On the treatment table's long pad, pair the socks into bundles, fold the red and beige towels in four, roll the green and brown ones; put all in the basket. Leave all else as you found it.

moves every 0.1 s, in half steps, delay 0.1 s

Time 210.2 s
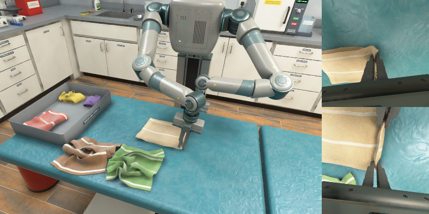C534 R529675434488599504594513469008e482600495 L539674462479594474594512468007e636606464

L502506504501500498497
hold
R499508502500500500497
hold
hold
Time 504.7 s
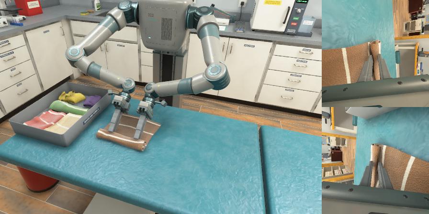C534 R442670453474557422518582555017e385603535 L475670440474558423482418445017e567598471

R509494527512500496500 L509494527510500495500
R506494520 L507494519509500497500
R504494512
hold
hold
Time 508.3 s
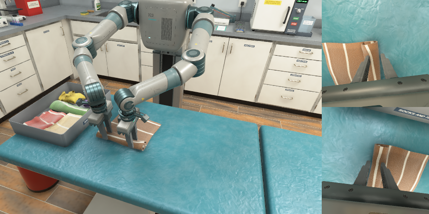C534 R439671445506598518531481593034e410585512 L471671431505598518469519407035e533583470

hold
L503506502
R501504503
hold
hold
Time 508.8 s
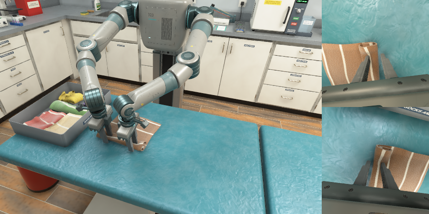C534 R439674445506598518531481593034e412587512 L471674432506598518469519407036e532584470

R501504503500502500495 L503502502498500499495
hold
R499504502499500502495 L502502501498500499495
Le486498503
R497504501497500501495 L502504501500500500495
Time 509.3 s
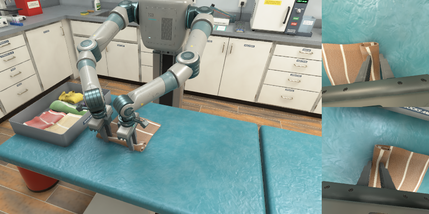C534 R439674445506598519531480593025e412587512 L471674432506598518469519407026e532584471

hold
R497504501497502501495 L502504501497500501495
hold
R499506502499500502495 L503504499498500499495
hold
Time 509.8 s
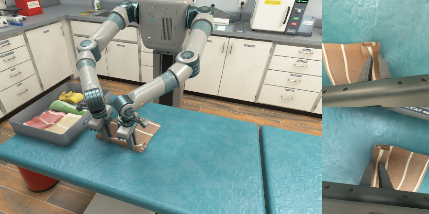C534 R439674445506598518531481593015e412587512 L471674432506598518468519407015e532584470

R498506503500500500495 L502504501500498500495
hold
R498504503499500502496 L503504502499500502497
L503504502498500499500
L503504502498500499497
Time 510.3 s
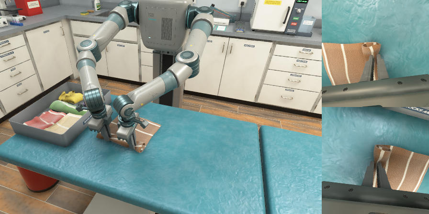C534 R439674444506598518531481593010e412587512 L471674431506598519469519407011e532584470

hold
R497506505500502500497 L502504504500500500497
hold
R497504505500500500497
hold
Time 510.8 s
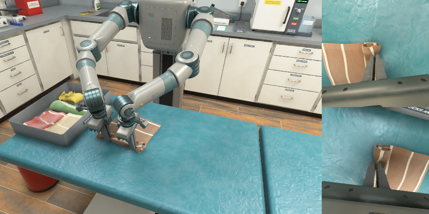C534 R439674444507598518531481593005e412587512 L471674431506598519469520407005e531584470

hold
hold
hold
R497504505501502503505
Re510496495
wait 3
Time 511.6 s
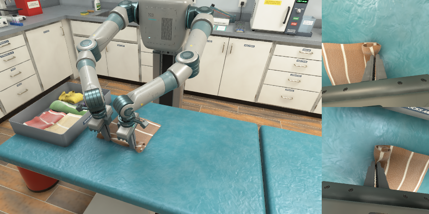C534 R439674445506598518531481593005e412586512 L471674432506598519469520407005e531584470

hold
R498498503492500505500 L503496502492500502500
R498490503484500506500 L503490502483500504500
R498482506473500509500 L503480502471500508500
R499474509465500510500 L504474505465500510500
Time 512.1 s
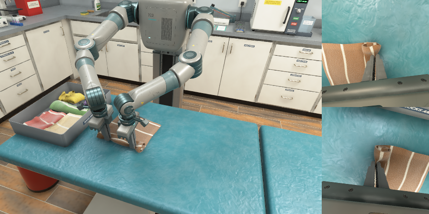C534 R439673444504599514532485594005e409585513 L471673431505599514468515406004e534583469

R501472513459500512500 L505470508460500514500e593466477
R503470514458500513500 L506470513457500515500
R505474518458500513500 L508472517457500515500
R506478523457500515500 L508476524457500515500
R507484526455500514500 L510480525458500513500
